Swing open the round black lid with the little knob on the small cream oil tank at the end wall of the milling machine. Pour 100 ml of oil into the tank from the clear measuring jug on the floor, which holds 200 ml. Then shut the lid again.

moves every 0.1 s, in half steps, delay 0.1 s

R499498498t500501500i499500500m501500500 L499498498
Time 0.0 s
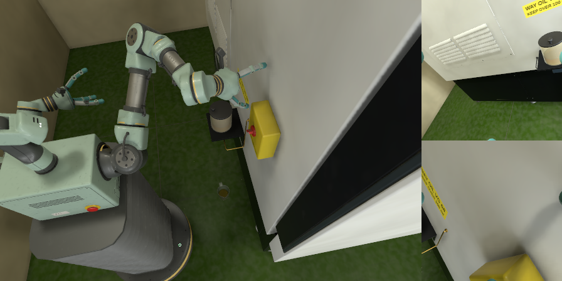C559 R516653396559553560572497431142t500418647i571541647m429541647e439626415 L362691430578522559561499421142t500582647i571459647m429459647e271730383

R493500503498500501500t500509500i492496500m508496500
R485504513491498502500t500512500i490494500m510494500
R470510534481494502500t500511500i491494500m509494500
R450516556469492503500t500508499i491495499m509495499
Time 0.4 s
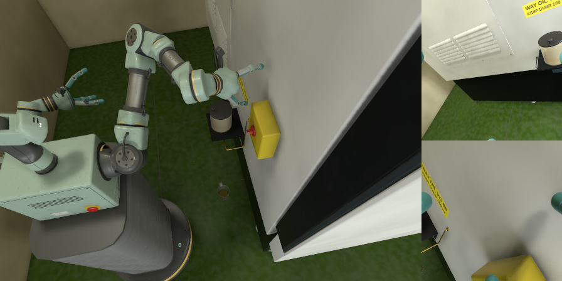C559 R515654397559556559573496432128t500428647i562536647m438536647e438627416 L362691430578522559561499421142t500582647i571459647m429459647e271730383

R427516577454486504500t500506500i491495500m509495500
R406510595441480505500t500505500i491495500m509495500
R395492605435472505500t500506500i490494500m510494500
R396476611433466505500t500507500i490494500m510494500 L497496495
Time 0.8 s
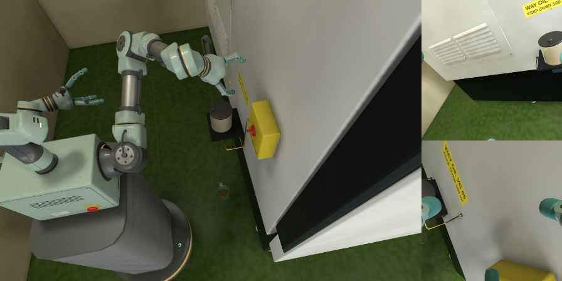C559 R503657411553571546579480442107t500436647i552530647m448530647e425638424 L362692430578522559561499421142t500582647i571459647m429459647e271730383

R405458616434460503500t500508500i490494500m510494500e401510493
R417446620436456500500t500508500i490494500m510494500e426490485
R429438621439452496500t500508500i490494500m510494500e454470479
R438434617442450495500t500508500i490494500m510494500
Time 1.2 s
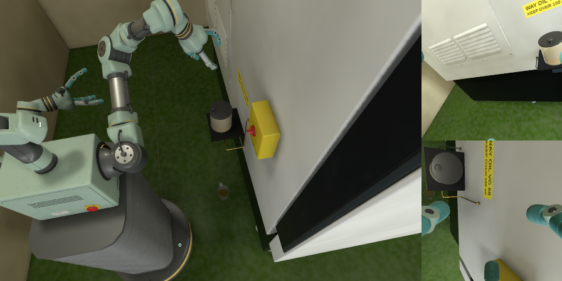C559 R487651431543587525589464473083t500445647i540523647m460523647e407641424 L362691430578522559561499421142t500582647i571459647m429459647e271730383

R451444604448454494500t500508500i489494500m511494500
R464462584456458494500t500511500i489494500m511494500
R483490556470470495500t500512500i490494500m510494500
R501512529t500512500i495497500m505497500
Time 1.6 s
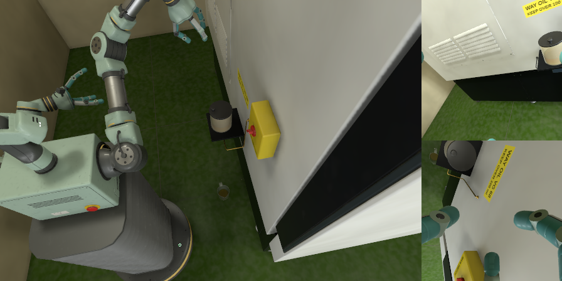C559 R478643448541591509590458509057t500456647i528516647m472516647e405635421 L362691430578522559561499421142t500582647i571459647m429459647e271730383

R508520510t500512500i496498500m504498500
R508514500t500506500
Rt500506498i489494496m511494496
Rt500504500i499499500m501499500
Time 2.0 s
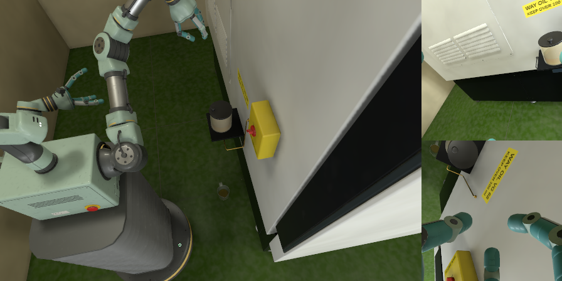C559 R479646451542591507589458515041t500469647i523514647m477514647e407636422 L362691430578522559561499421142t500582647i571459647m429459647e271730383

Rt500505499i495497498m505497498
Rt500511497i491494496m509494496
Rt500501500i501501500m499501500
Rt500499501i506503502m494503502
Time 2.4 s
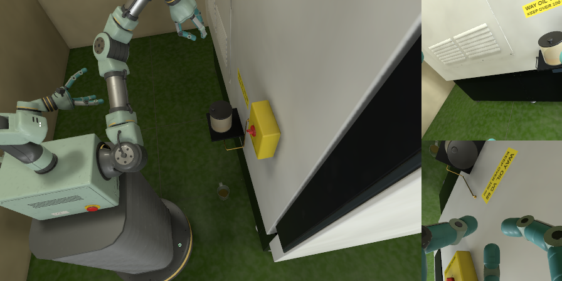C559 R479646451542591507589458515022t500477645i515509644m485509644e407636422 L362691430578522559561499421142t500582647i571459647m429459647e271730383

R501496494
hold
hold
hold
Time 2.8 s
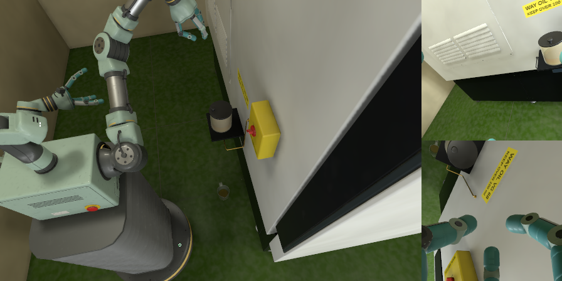C559 R479646450542591507589458515036t500474646i523513646m477513646e407636422 L362691430578522559561499421142t500582647i571459647m429459647e271730383

hold
R499498498
R499502498 L500502498
R499508498e500510500 L500508498e502512500
R499516496e500518500 L500516498e502522500
R499524496e500528498 L501524496e500530502
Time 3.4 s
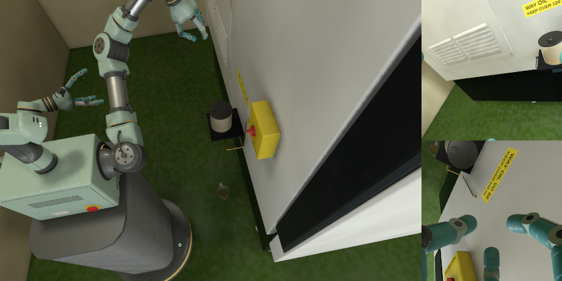C559 R479647450542591507589458515036t500474646i523513647m477513647e406637422 L362692430578522559561499420142t500582647i571459647m429459647e271731383

R499532498e502538500 L501532496e500536502
R499540498e502546500 L501540496e500544500
R500548498e501554502 L499548498e500552498
R501554496e501560504 L499554498e501558496
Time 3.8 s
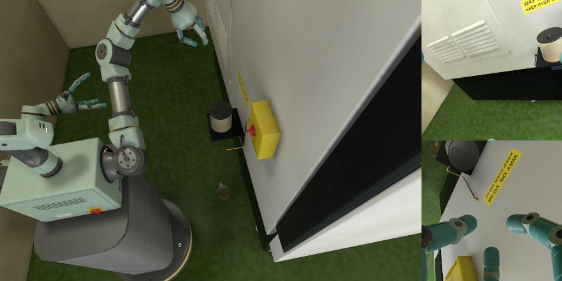C559 R479653450542591507589458515036t500474646i523513647m477513647e406642421 L362699430578522559561499421142t500582647i571459647m429459647e272737383

R501560496e499566506 L499560498e500564492
R499558496e499564504 L500558498e499562494
R499556498e499560504 L500556498e501558496
R499550498e501556502 L500550498e500554500
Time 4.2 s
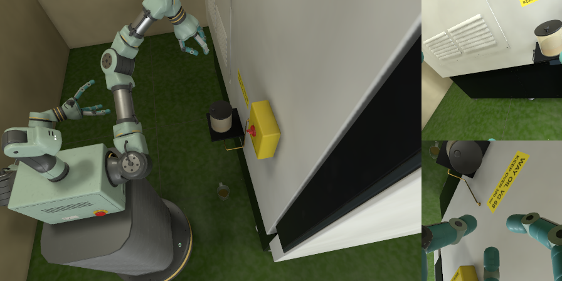C559 R479663450542591507589458515036t500474646i523513647m477513647e406652422 L362709430578522559561499420142t500582647i571459647m429459647e272747382

R500548498e501554502 L500548498e500552500
R501546496e504552501 L501544496e500550500
R501546496e501552502 L501546496e500550500
R499546496e502552500 L499546496e500550500
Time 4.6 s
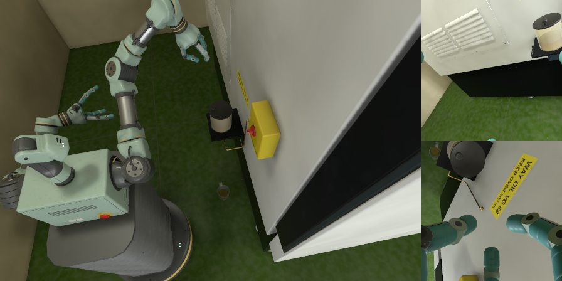C559 R479672450542591507589458515036t500474646i523513647m477513647e406661422 L362718430578522559561499421142t500582647i571459647m429459647e272756382

R499548498e501554502 L499548498e500552500
R499548498e502554500 L499548498e500552500
R499550498e501556502 L500550498e500552500
R500548498e501554502 L500548498e500552500
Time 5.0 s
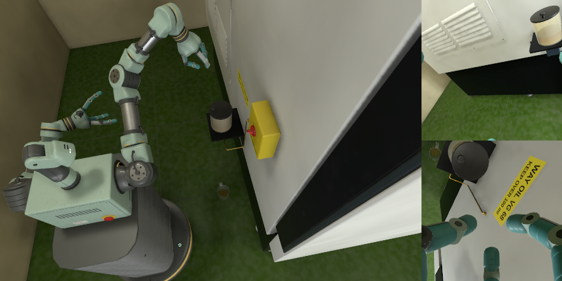C559 R479681450542591507589458515036t500474646i523513647m477513647e406670422 L362727430578522559561499421142t500582647i571459647m429459647e272764382

R500548498e501554502 L500548498e500552500
R500546498e502552500 L500546498e500550500
R501548496e501554502 L500548498e500552500
R499548496e501554502 L500548498e500552500
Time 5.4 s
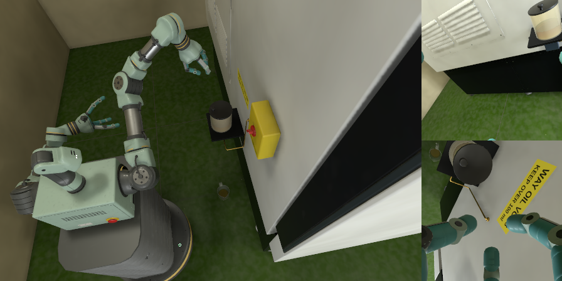C559 R479690450542591507589458515036t500474646i523513647m477513647e406679422 L362735430578522559561499421142t500582647i571459647m429459647e272773382

R499552496e501558502 L500552498e500554498
R499550498e501556502 L500550498e500554498
R500550498e501556502 L499550498e500554498
R500548498e502554500 L499548498e500552500
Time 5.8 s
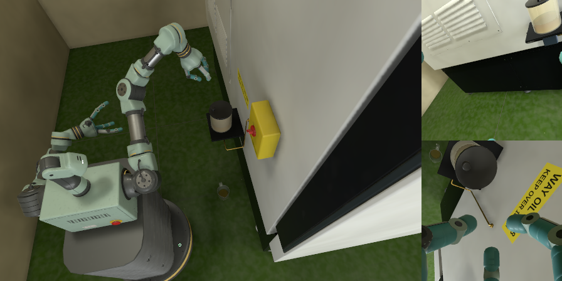C559 R479699450542591507589458515036t500474646i523513647m477513647e406688422 L362744430578522559561499420142t500582647i571459647m429459647e272782382

R501552496e501556502 L499552496e500556498
R499550498e502556500 L501550496e500554500
R499548498e502554500 L500548498e500552500
R499550498e501556502 L500550498e500554500
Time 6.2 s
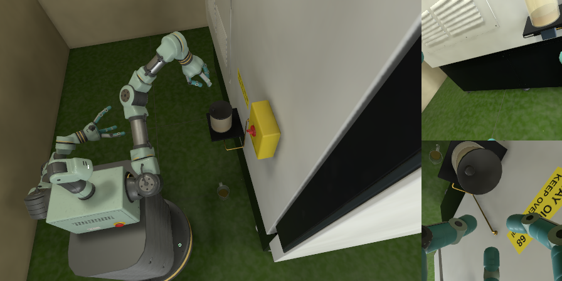C559 R479708450542591507589458515036t500474646i523513647m477513647e406697422 L362753430578522559561499421142t500582647i571459647m429459647e272791382

R500548498e502556500 L500550498e500552500
R500552498e501558502 L500552498e500556498
R500550498e501556502 L500550498e500554498
R501548496e501554502 L500548498e500552500
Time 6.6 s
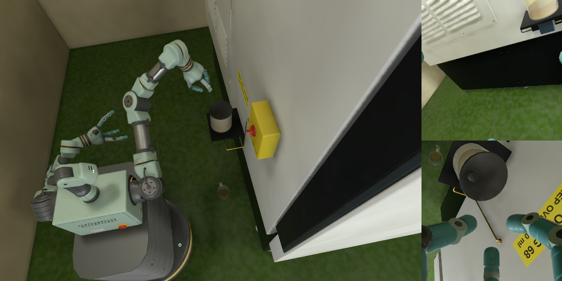C559 R479717450542591507589458515036t500474646i523513647m477513647e406705422 L362762430578522559561499420142t500582647i571459647m429459647e272800382

R499548496e502554500 L500548498e500552500
R499550498e502556500 L500550498e500554500
R499552498e500558502 L499552498e500556498
R500550498e502554500 L499550498e500554500
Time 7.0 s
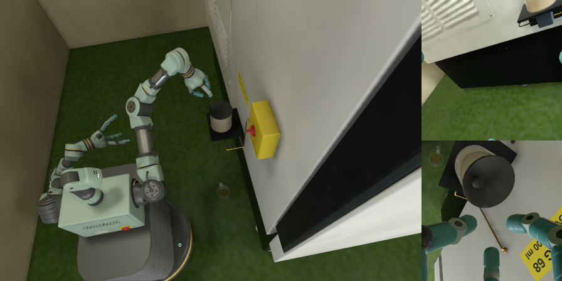C559 R479725450542591507589458515036t500474646i523513647m477513647e406714422 L362771430578522559561499421142t500582647i571459647m429459647e272809382

R500552498e501558502 L499552498e500556498
R500552498e501556502 L500550498e500554500
R500550498e501556502 L500548498e500552500
R499548498e502552500 L500546498e500550500
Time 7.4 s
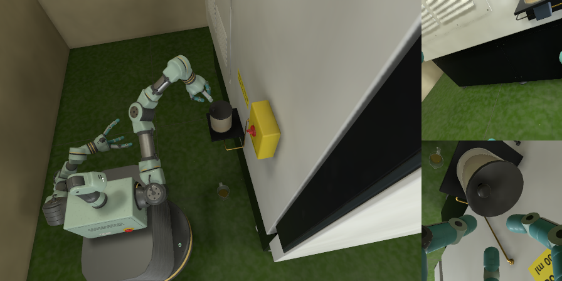C559 R479735450542591507589458515036t500474646i523513647m477513647e406724422 L362780430578522559561499421142t500582647i571459647m429459647e272818382

R499544498e502550500 L500544498e500548502
R499540498e504546499 L500540498e499544504
R500532498e505540497 L500532498e498538508
R501524496e504530499 L500524498e499530506
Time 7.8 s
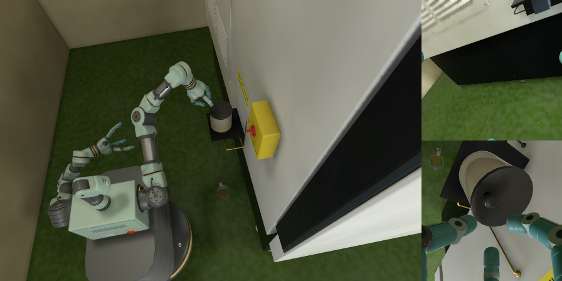C559 R479743450542591507589458515036t500474646i523513647m477513647e406732422 L362788430578522559561499421142t500582647i571459647m429459647e272826383

R501516496e504522499 L500516498e500522502
hold
hold
L500500498
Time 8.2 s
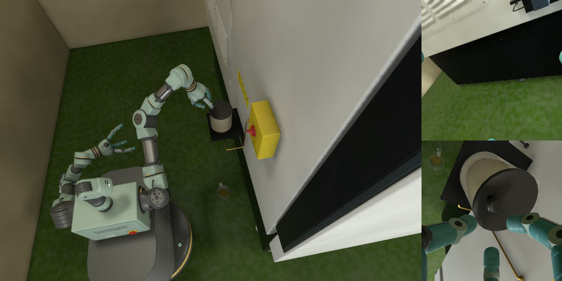C559 R479745450542591507589458515036t500474646i523513647m477513647e406736421 L362791430578522559561499421142t500582647i571459647m429459647e271830384

hold
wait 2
R504508501500498500500
R509518506
R516536510500496500500
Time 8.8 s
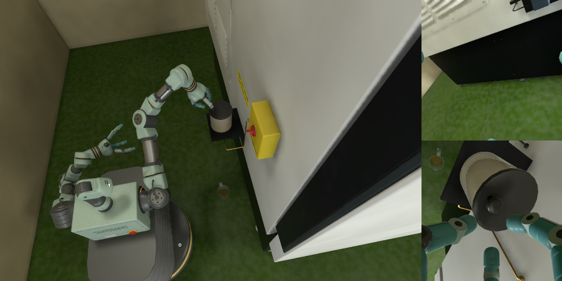C559 R479746450542591507589458515036t500474646i523513647m477513647e406736421 L362791430578522559561499421142t500582647i571459647m429459647e272830384

R522548513
R522550511
R521546509500498500500
R518536504
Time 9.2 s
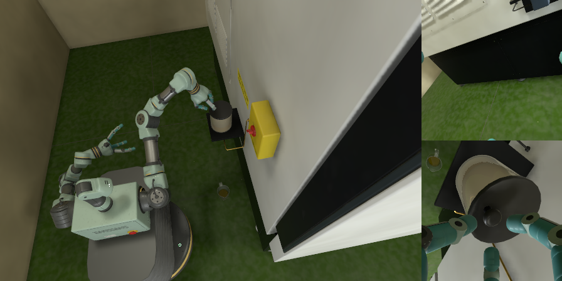C559 R483753453541591508589458517036t500474646i523513647m477513647e408742424 L362791430578522559561499421142t500582647i571459647m429459647e272830384

R514530501
R509518498
R504508499
hold
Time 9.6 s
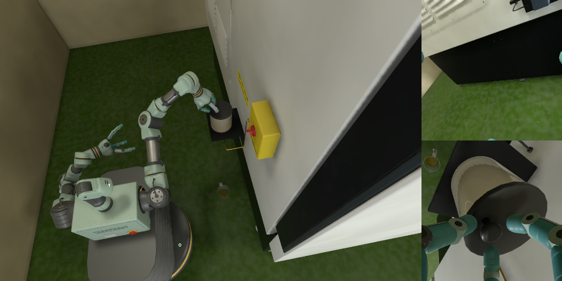C559 R485759453541591508589458518036t500474646i523513647m477513647e409746426 L362791430578522559561499421142t500582647i571459647m429459647e272830384

hold
Rt500503500i496498500m504498500 L500498498
Rt500504500
Ri495498500m504498500
Rt500505500i495498500m505498500
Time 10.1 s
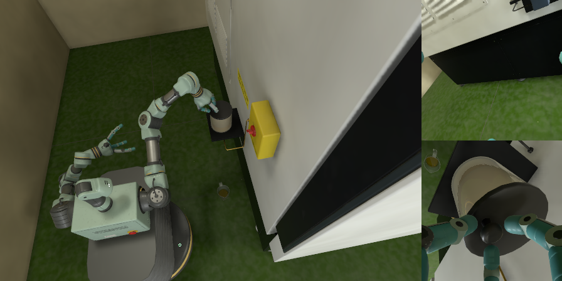C559 R485759453541591508589458518032t500475647i520511647m480511647e409746426 L362791430578522559561499421142t500582647i571459647m429459647e272830383

Rt500505500i496497500m504498500
Rt500504500i496497500m504497500
Rt500505500i496497500m504497500
Rt500505500i498499500m504497500
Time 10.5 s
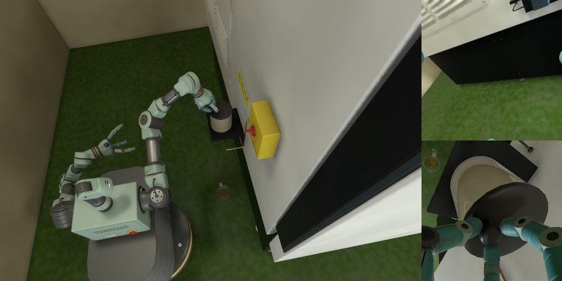C559 R486759454541591508589458518021t500480647i516509647m484509647e409747427 L362791430578522559561499421142t500582647i571459647m429459647e272830384

Rt500499500i500500499m505498500
Rt500503499i496497498m503498499
Rt500507497i489494495m508495495
Rt500511495i486492493m511493493
R500496498
R502486499499500506500m511494494
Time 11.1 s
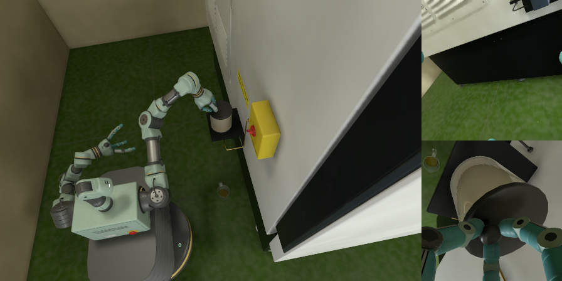C559 R486759454541591508589458518017t500483646i514509647m487507646e409747427 L362791430578522559561499421142t500582647i571459647m429459647e272830383

R508472500496500516500
R518456502494500527500i488492494
R526446502492500535500t500509496
R528448502494500534500
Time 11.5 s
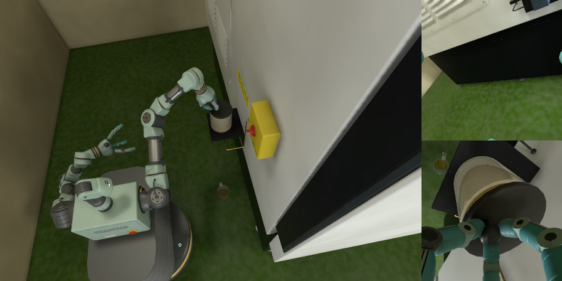C559 R487755454532595505593467519016t500483646i514508647m487507646e415740425 L362791430578522559561499421142t500582647i571459647m429459647e272830383

R526458502496500528500
R516472502498500516500
Rt500510496i486492493m513494493
Rt500511495i484491491m515493491
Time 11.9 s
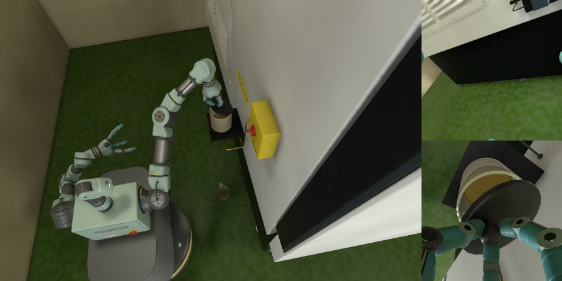C559 R491749454517598503597483519016t500483646i514508647m487507646e432727417 L362791430578522559561499421142t500582647i571459647m429459647e271830383

Rt500512494i483490490m516492490
Rt500512495
R497496497t500509496i487492493m512493493
R493488496502500492500t500503499i496497498m504498498
R485482494504500482500t500499500i501500500m499500500
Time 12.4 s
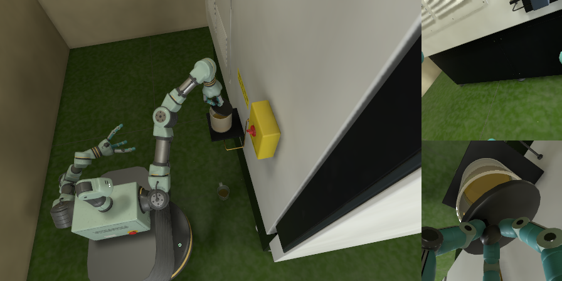C559 R491749454517599503597483519016t500484646i514509647m487507646e433727417 L362791430578522559561499421142t500582647i571459647m429459647e272830383

R475476494508500467500t500497500i502501500m498501500
R463476491509500453500t500496500i502501499m497501499e382552532
R457492490511500443500t500495500i502501499m497502499
R463514491512500441500t500488501i510506500m489507500
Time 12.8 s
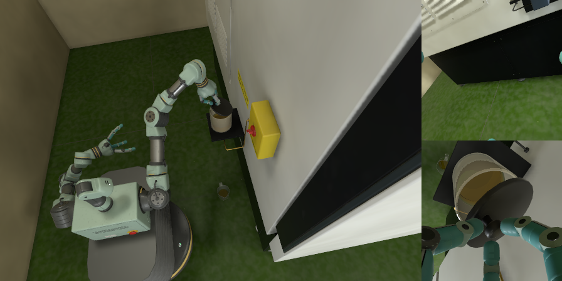C559 R487745454536593507591464518022t500481646i517510647m485509646e421731420 L362791430578522559561499421142t500582647i571459647m429459647e272830383

R491530496512500441500t500489501i511506500m488507501
R520528501510500447500
R546500505507500461500t500496500m495503500
R557466509503500476500
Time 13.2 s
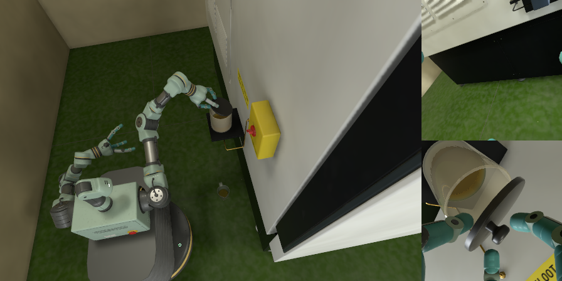C559 R487749454564576513574435515045t500469647i527516647m473515647e404751427 L362791430578522559561499421142t500582647i571459647m429459647e272830384

R562438508
R564430509501500496500
R568434510
R573444513e580444484
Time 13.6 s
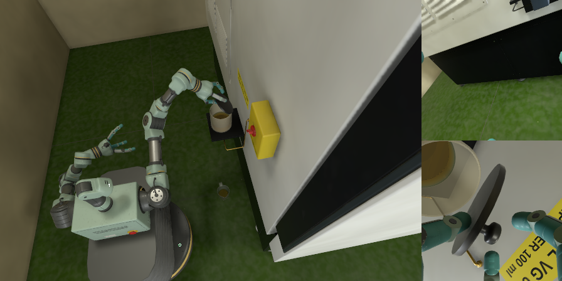C559 R498740456569571513569429514049t500467647i528516647m472516647e412750428 L362791430578522559561499421142t500582647i571459647m429459647e272830384

R579456514
R579466514
R567476512
R550486507
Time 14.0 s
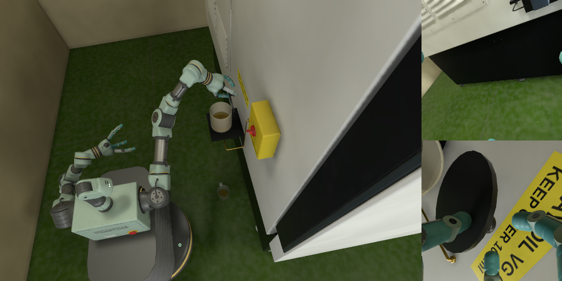C559 R511733459569571513570430514049t500467647i528516647m472516647e427741425 L362791430578522559561499421142t500582647i571459647m429459647e271830384

R528492504t500501499
hold
hold
Rt500501500
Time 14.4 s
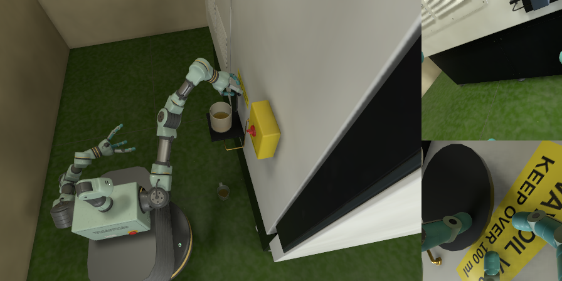C559 R516732460569571513569429514048t500468646i528516647m472516647e434739423 L362791430578522559561499421142t500582647i571459647m429459647e271830384

hold
Rt500500501
hold
hold
R497496497
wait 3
R485496494t500496500i503502500m497502500
R467496490t500488500i510506500m490506500
R439496482498498500500t500480500i517510500m483510500
